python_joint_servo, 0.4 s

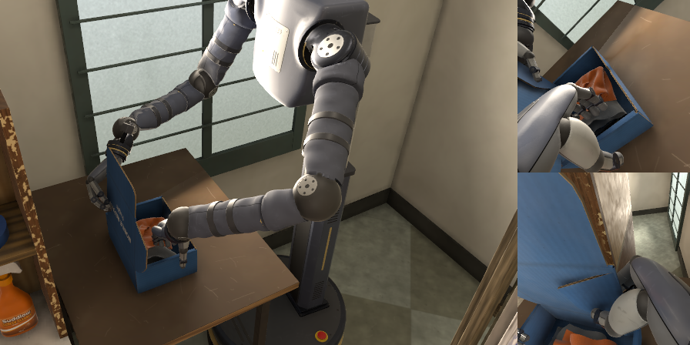R joints 20 13 -33 77 55 -36 23, 569 15 152, -5 77 -64, 100 7 0, 5, tips 15 29 124, 21 48 125, 4 50 125, -12 53 121, -27 60 109. L joints 50 50 -87 87 103 -42 -71, 445 187 98, 0 0 -100, -2 100 0, 66, tips 15 -6 124, 21 -87 125, 4 -87 125, -12 -88 121, -28 -89 109. Torso joints 889. Base. Camera 711 1093 1086, -37 -70 -61, -90 42 7
right.servo_j([0.356, 0.227, -0.572, 1.350, 0.958, -0.623, 0.408])
right.gripper.move(0.005)
right.move_thumb(0.015, 0.029, 0.124)
right.move_index(0.021, 0.048, 0.125)
right.move_middle(0.004, 0.050, 0.125)
right.move_ring(-0.012, 0.053, 0.121)
right.move_little(-0.027, 0.060, 0.109)
left.servo_j([0.877, 0.866, -1.511, 1.519, 1.804, -0.736, -1.234])
left.gripper.move(0.066)
left.move_thumb(0.015, -0.006, 0.124)
left.move_index(0.021, -0.087, 0.125)
left.move_middle(0.004, -0.087, 0.125)
left.move_ring(-0.012, -0.088, 0.121)
left.move_little(-0.028, -0.089, 0.109)
torso.move(0.889)
base.move(0.000, 0.000, 0.000)

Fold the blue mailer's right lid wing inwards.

right.servo_j([0.355, 0.226, -0.572, 1.349, 0.956, -0.623, 0.409])
right.gripper.move(0.000)
right.move_thumb(0.016, 0.043, 0.120)
right.move_index(0.020, 0.041, 0.122)
right.move_middle(0.004, 0.043, 0.121)
right.move_ring(-0.012, 0.052, 0.121)
left.servo_j([0.962, 1.059, -1.459, 1.665, 1.918, -0.785, -1.064])
left.move_little(-0.027, -0.089, 0.109)
